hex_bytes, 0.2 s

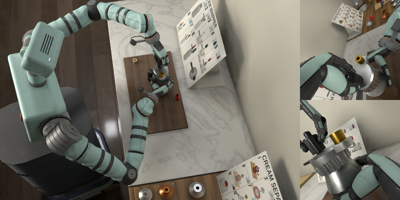R 16 1335 848, -7 24 97, 100 0 8, 74, tips 13 -3 104, 18 83 105, 4 83 106. L 13 1234 867, 0 100 -2, -75 1 66, 19, tips 12 -24 104, 19 -56 105, 5 -56 105. Base. Camera 1469, -2 88 48, 100 3 0

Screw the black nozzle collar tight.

8008008008008008004508008008008008008008008008007F78027FF7E1803D47F25800800800800800800800800800800800800
